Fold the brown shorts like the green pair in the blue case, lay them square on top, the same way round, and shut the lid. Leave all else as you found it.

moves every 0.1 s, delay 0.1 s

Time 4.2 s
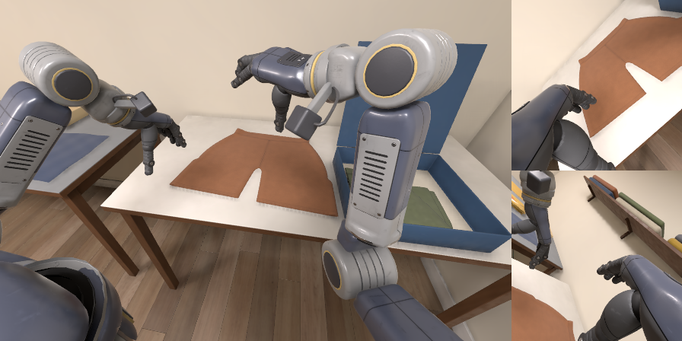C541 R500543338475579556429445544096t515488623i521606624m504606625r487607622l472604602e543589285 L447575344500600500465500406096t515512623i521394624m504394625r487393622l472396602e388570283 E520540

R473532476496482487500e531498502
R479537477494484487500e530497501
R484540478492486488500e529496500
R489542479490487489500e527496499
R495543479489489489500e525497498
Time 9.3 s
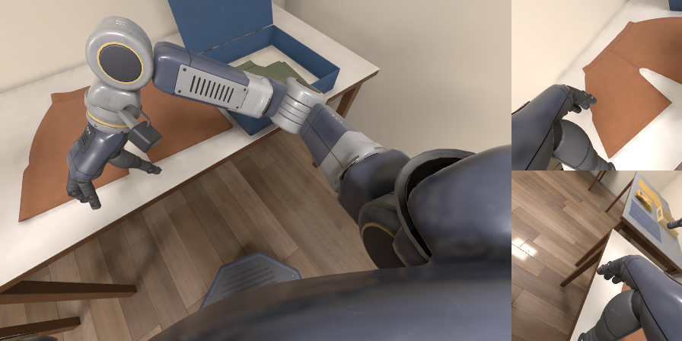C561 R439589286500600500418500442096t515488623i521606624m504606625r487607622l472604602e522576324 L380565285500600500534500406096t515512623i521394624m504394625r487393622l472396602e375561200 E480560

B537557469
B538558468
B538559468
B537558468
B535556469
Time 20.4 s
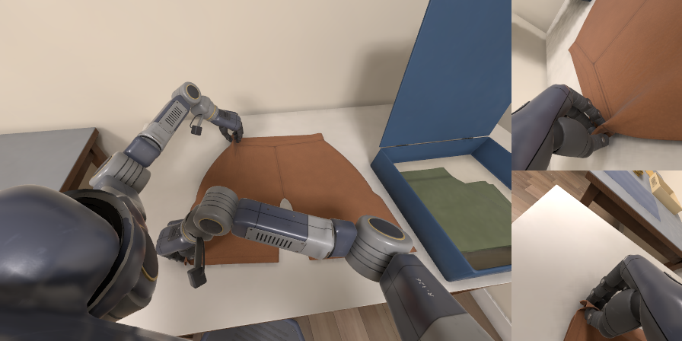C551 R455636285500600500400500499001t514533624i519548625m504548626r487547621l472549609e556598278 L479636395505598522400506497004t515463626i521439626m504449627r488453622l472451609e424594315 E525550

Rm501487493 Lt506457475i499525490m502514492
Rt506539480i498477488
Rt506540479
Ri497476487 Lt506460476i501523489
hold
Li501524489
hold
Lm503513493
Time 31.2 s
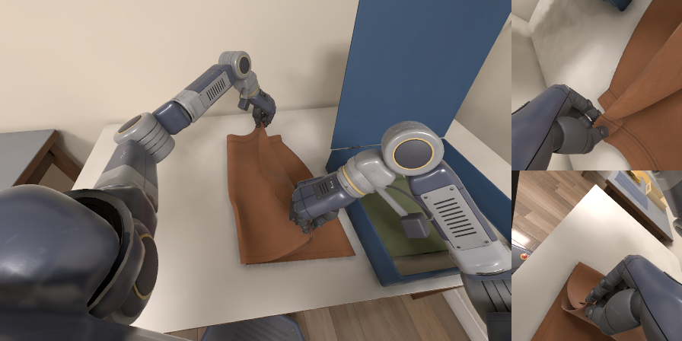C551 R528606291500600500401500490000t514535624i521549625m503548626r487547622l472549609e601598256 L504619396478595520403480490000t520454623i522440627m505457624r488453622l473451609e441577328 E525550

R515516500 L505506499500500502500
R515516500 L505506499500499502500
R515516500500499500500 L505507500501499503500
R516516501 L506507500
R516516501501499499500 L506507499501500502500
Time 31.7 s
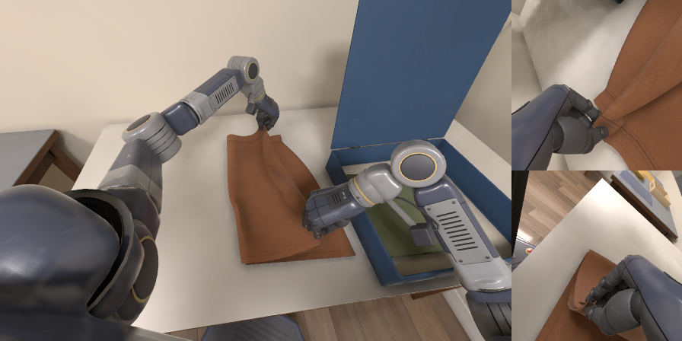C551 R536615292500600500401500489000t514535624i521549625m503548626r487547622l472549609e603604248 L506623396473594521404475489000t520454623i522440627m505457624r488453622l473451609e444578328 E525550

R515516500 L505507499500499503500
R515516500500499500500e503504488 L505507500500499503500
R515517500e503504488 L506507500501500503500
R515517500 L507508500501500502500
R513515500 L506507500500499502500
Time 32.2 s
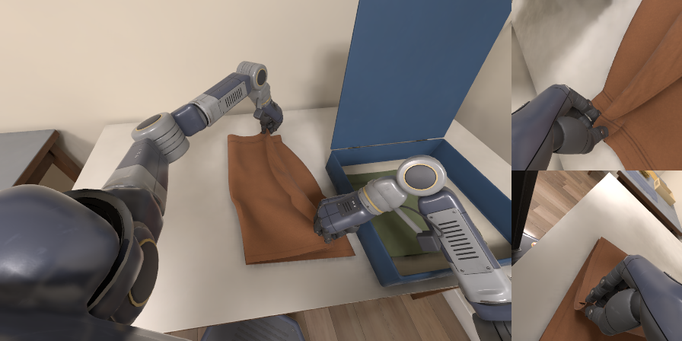C551 R545625293500600500401500488000t514535624i521549625m503548626r487547622l472549609e604608241 L509628397469592521405471488000t520454623i522440627m505457624r488453622l473451609e449578329 E525550

R512513500500499500500 L505506499500499502500
R510510499 L503505499
R507507499 L502504499501500501500
hold
L501499499
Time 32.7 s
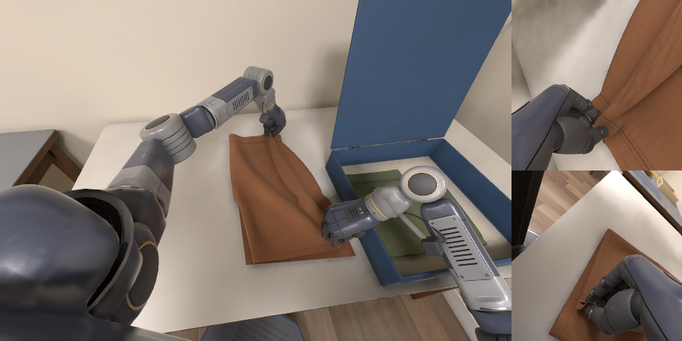C551 R551631293500600500401500487000t514535624i521549625m503548626r487547622l472549609e604610236 L511631397466591522406468487000t520454623i522440627m505457624r488453622l473451609e452579329 E525550

hold
R500500499 L500499499
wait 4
R499500498 L501499498
R498500497 L502499498
R496501496 L504499499
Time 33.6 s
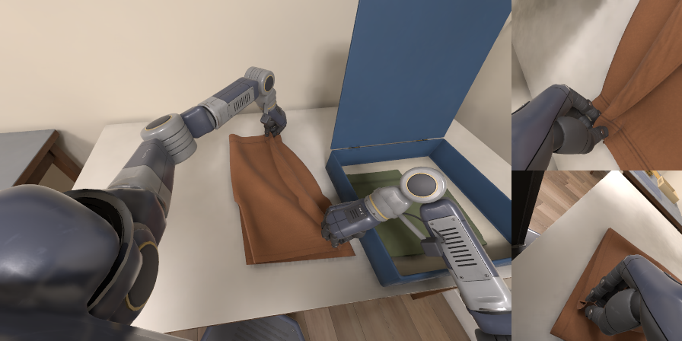C551 R550632293500600500401500487000t514535624i521549625m503548626r487547622l472549609e604610236 L512631397466591522406468487000t520454623i522440627m505457624r488453622l473451609e452579329 E525550

R495502496 L505499499
R495502496 L506499498
R495501496 L506499498
R496501496 L505499499
R497501497 L503499499
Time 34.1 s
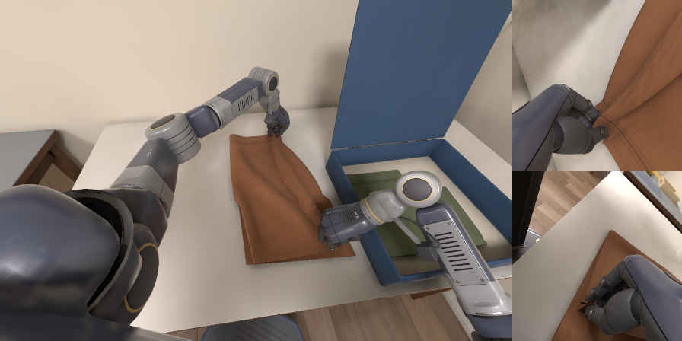C551 R548633291500600500401500487000t515535624i521549625m503548626r487547622l472549609e603611236 L515631397466591522406468487000t520454623i522440627m505457624r488453622l473451609e455578329 E525550

R498501498
hold
hold
hold
R501500499t505535482i498480490m502491494r500503501l500503501 L501499499t500469482i498524490m500504497r499497500l498497501
R502500499t502515494i500499498m500507499r499512501l498512502 L502499499t497493495i499506496m499488501r499485502l496487502
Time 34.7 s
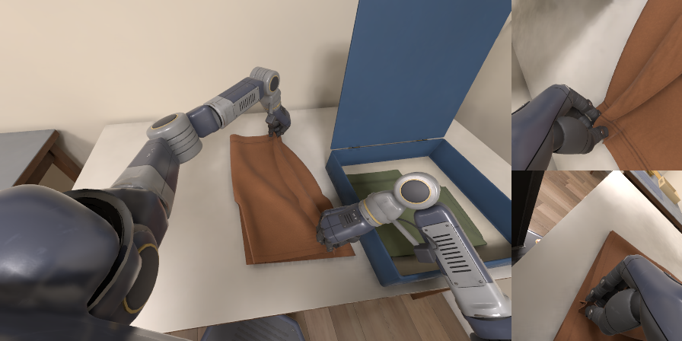C551 R547633291500600500401500487000t515535624i521549625m505549626r487548622l472549609e603612235 L515631397466591522406468487000t520454623i521440627m505457624r487453622l473450609e456578329 E525550

R503499499t501489500i500522501m499525500r498531502l498524501 L502499499500500499500t495523501i500485499m499471502r499467502l498474502
Rt501478501i500526501m498524500r499531501l500524500 L501499499500500498500t495534502i500482499m499460504r499471500l500473500
R502500500t501473502i499523499m500517499r501519498 L501499499500500497500t495539501i500478499m500468500r501484498e498499500
R502500500t500486501i500513499m500511499l501509499 L501499498500500496500t499519500i500489500m500486499r501492498l502491498
Rm500506499l502506499 L500498499500500496500t500506500i500496500m500498499l502494498
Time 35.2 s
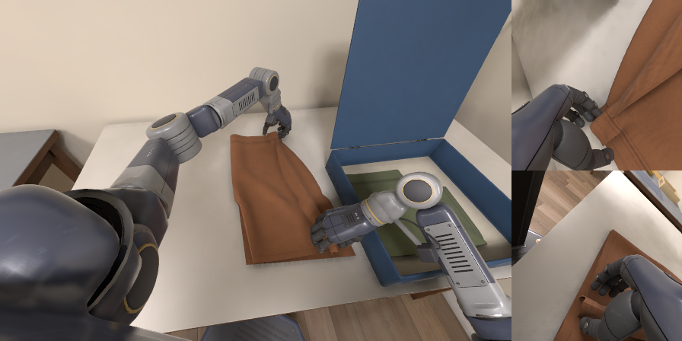C551 R549633291500600500401500487046t515515624i521576626m504575625r487580622l471576610e603612235 L517631397469592522405471487055t515488624i521419625m504417625r487421622l471420611e455578329 E525550

R501499499t500501500i500502500 L500499499500500496500t500499500m500502500
R501499499 L501499499501500497500i500501500
R501499499 L501499498501500497500t500499500l500499500
R501499499 L500498499500500497500
L499499499500500496500
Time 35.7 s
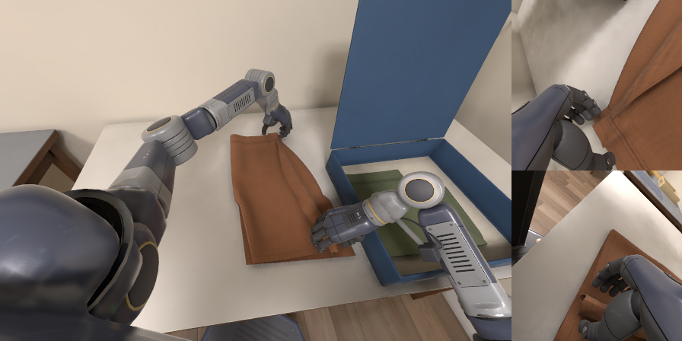C551 R549633291500600500401500487050t516514624i521579625m504580625r487580621l473581610e603612235 L517631397475594522404477487056t515489624i521418626m504417625r487417622l472415609e452580329 E525550

R501499500 L500499499500500496500
L500499499500500497500
L500499499501500497500
L500499498501500497500
R500499499 L499498498500500497500
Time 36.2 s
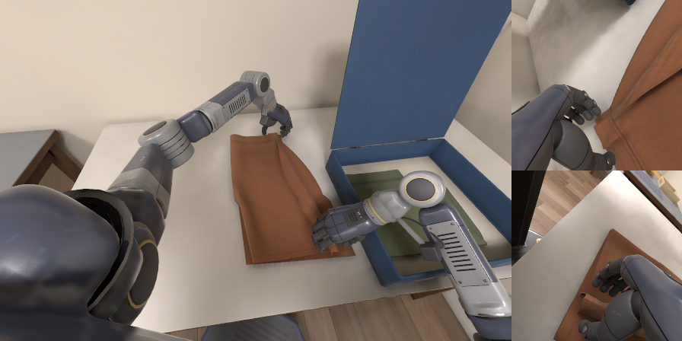C551 R550632291500600500401500487050t516514624i521579625m504580625r487580621l473581610e603611235 L517631397481595523402483487056t515489624i521418626m504417625r487417622l472415609e450582328 E525550

L499498499500500497500
L500499499500500497500
L500499499
hold
hold
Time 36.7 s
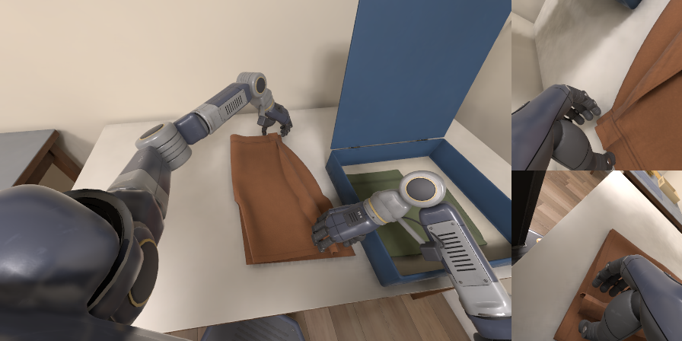C551 R550632292500600500401500487050t516514624i521579625m504580625r487580621l473581610e603611235 L518630397485596523402488487056t515489624i521418626m504417625r487417622l472415609e448583328 E525550

hold
R500492499500501500500t499496500i500504500m500504500r500504500l500505500 L499496498t500505500i500496500m500496500r500496500l500495500
R499484499500503500500t499490500i500510500m500510500r500510500l500510499 L499491497t500513500i500487500m500487500r500487500l500488497
R499476498500505500500 L499486495t500520499i500483500m500480500r501482500l500484494
R499470498500507500500t500494500l500504499e508488507 L499483494t500518498i500482498m500481500r501482499l501490495
R499468498500508500500e512483506 L499484493m500489500r500489499l500493496
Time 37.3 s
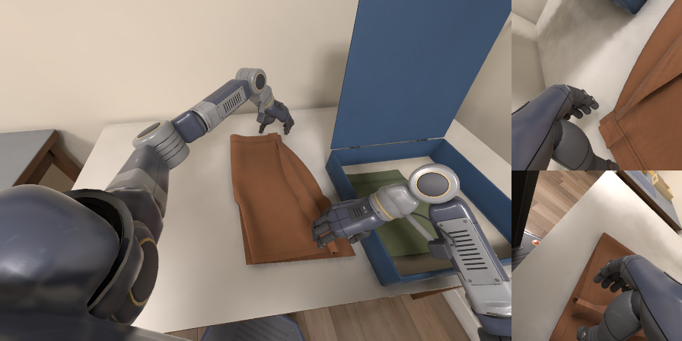C551 R550623291500600500400500494069t515505624i521589625m504589625r487590621l473591608e606608237 L517625396485596523402488487094t515508624i521399625m504398625r488398622l473400605e447582328 E525550

R500468498500509500500e517477504 L498487491i500495499l499496498
R502472497500512500500e515481500 L496492490498500499500
R504476495500514500500e510489496 L495497488496500499500
R508478495500515500500 L494499486495500499500
R511480494500515500500 L492500485495501499500
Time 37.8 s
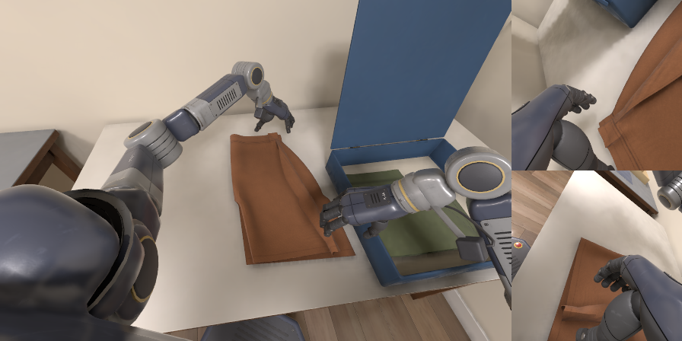C551 R551609290500600500401500514070t515504624i521589625m504589625r487590621l473591609e611601237 L515622391486597519402488487096t515512623i521394624m504394625r487394621l472396602e444581327 E525550

R515481493500515500500 L490500483495501498500e488503496
R519482492500515500500 L489500482495500498500
R521483491500515500500 L489500481495500499500
R522485491500515500500 L489501481495501499500
R524486491500515500500e510491479 L488501482495501499500
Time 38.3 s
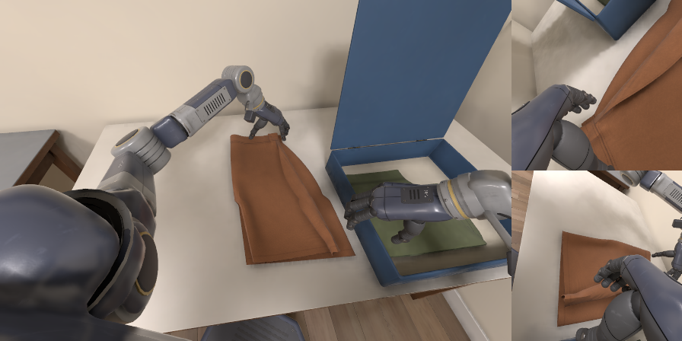C551 R560600286500600500409500542070t515504624i521589625m504589625r487590621l473591609e616598230 L510623382489599510401490490096t515512623i521394624m504394625r487394621l472396602e437584325 E525550

R524487490500515500500e514484473 L489501482494500499500
R524489490500515500500e511487473 L491500483494500498500
R523491490500515500500 L492500484495501498500
R522492491500515499500 L493501486496501499500
R521494491499515499500 L495502487
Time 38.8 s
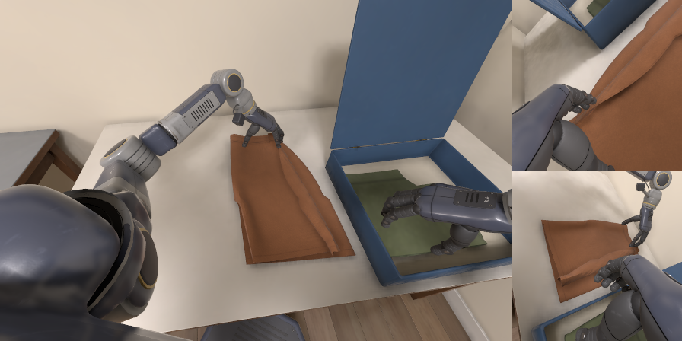C551 R573593282500600501425499566070t515504624i521589625m504589625r487590621l473591609e620593217 L505623373492600501401492492096t515512623i521394624m504394625r487394621l472396602e430588321 E525550

R521495491499515500500 L496503488499500500500
R521495490500515500500 L496503487
R521495489500515500500e499498479 L496504487e492503494
R522496489500515500500e500492474 L496505487
R523496490500515500500e501489471 L497505488
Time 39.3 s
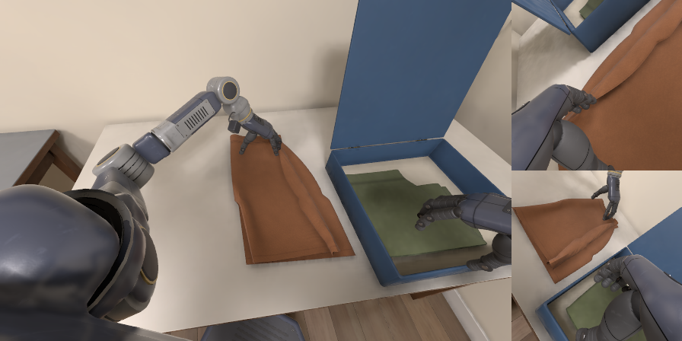C551 R585591277500600500446500584070t515504624i521589625m504589625r487590621l473591609e620593206 L503625366492600500401492492096t515512623i521394624m504394625r487394621l472396602e426591318 E525550

R523496490500515500500e499492475 L497506489
R523497490500515499500e497497480 L497506490
R523497490500515499500 L497506491
R523497489500515500500 L498506492
R523497489500515500500 L499506494
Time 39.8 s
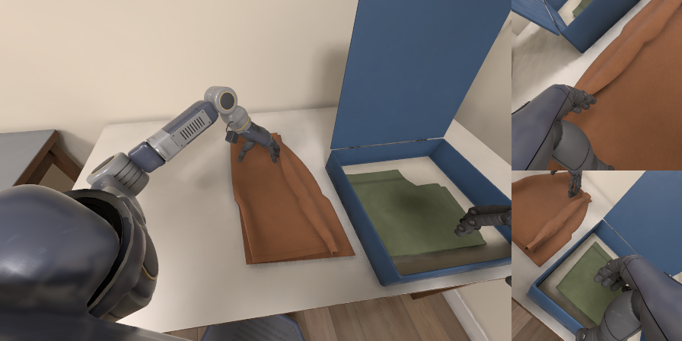C551 R598589272500600500472500596070t515504624i521589625m504589625r487590621l473591609e619590193 L502629361492600500401492492096t515512623i521394624m504394625r487394621l472396602e423594314 E525550

R522498490500515500500 L499505496
R522498490500515500500 L499505497
R523498490500515500500 L500505497
R522498491500515499500e497496488 L502504498
R520499492500514499500 L503503499
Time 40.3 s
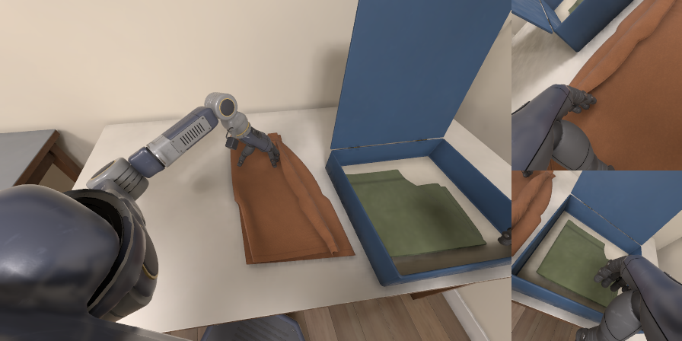C551 R611589267500600500501500600070t515504624i521589625m504589625r487590621l473591609e616591186 L502632360492600499401492492096t515512623i521394624m504394625r487394621l472396602e423596313 E525550

R518499493500512500500 L504502499
R514499494500509500500 L503502499
R510499495500507499500 L502501499
R505499497
R501499499500501500500
